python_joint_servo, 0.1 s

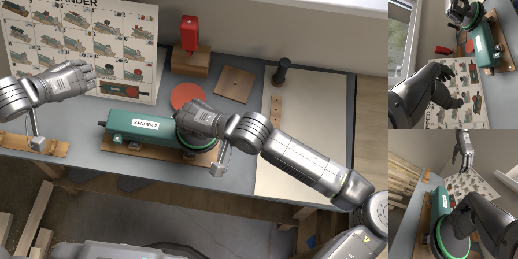R joints 85 44 -82 113 87 -38 -3, 450 -6 146, 11 31 -94, 33 89 33, 0, tips 21 42 81, 18 41 122, 6 43 75, -10 40 66, -22 39 59. L joints 136 68 -122 120 85 -46 -14, 484 258 223, 44 25 -86, -49 87 0, 63, tips 15 -8 124, 21 -86 126, 4 -86 126, -12 -86 121, -28 -88 109. Torso joints 257. Base. Camera 72 -93 1143, 36 5 -93, 16 -99 0
right.servo_j([1.487, 0.770, -1.439, 1.969, 1.518, -0.655, -0.045])
right.gripper.move(0.000)
right.move_thumb(0.021, 0.042, 0.081)
right.move_index(0.018, 0.041, 0.122)
right.move_middle(0.006, 0.043, 0.075)
right.move_ring(-0.010, 0.040, 0.066)
right.move_little(-0.022, 0.039, 0.059)
left.servo_j([2.372, 1.178, -2.135, 2.099, 1.482, -0.810, -0.240])
left.gripper.move(0.063)
left.move_thumb(0.015, -0.008, 0.124)
left.move_index(0.021, -0.086, 0.126)
left.move_middle(0.004, -0.086, 0.126)
left.move_ring(-0.012, -0.086, 0.121)
left.move_little(-0.028, -0.088, 0.109)
torso.move(0.257)
base.move(0.000, 0.000, 0.000)

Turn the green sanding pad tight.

right.servo_j([1.480, 0.766, -1.446, 1.966, 1.502, -0.650, -0.040])
right.move_thumb(0.021, 0.044, 0.081)
right.move_index(0.018, 0.044, 0.123)
right.move_middle(0.006, 0.044, 0.075)
left.servo_j([2.371, 1.178, -2.135, 2.097, 1.484, -0.809, -0.243])
left.move_thumb(0.015, -0.007, 0.124)
left.move_ring(-0.013, -0.086, 0.121)
